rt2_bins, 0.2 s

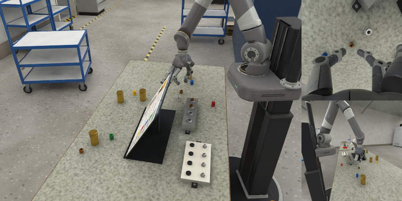R 386 -223 91, -1 5 -100, 90 45 1, 32, tips 0 -29 176, 30 124 157, 0 27 178, -30 122 159. Base. Camera 616 1199 854, -2 -84 -54, -100 4 -2

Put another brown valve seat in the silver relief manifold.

0 128 128 126 122 126 128 201 128 128 128 128 128 128 128 128 128 128 128 128 128 128 128
